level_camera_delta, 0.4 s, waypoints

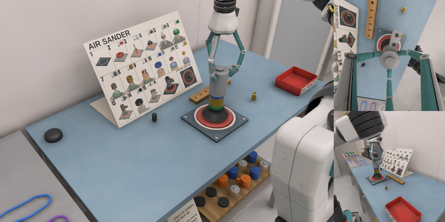R 161 512 840, 3 100 0, 46 -1 -89, 53, tips 0 -32 199, 29 17 199, -29 17 199. Base. Camera 705, -1 62 79, 100 1 0

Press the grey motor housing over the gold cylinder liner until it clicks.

R500536500501500499485t500509498i484492496m515492496
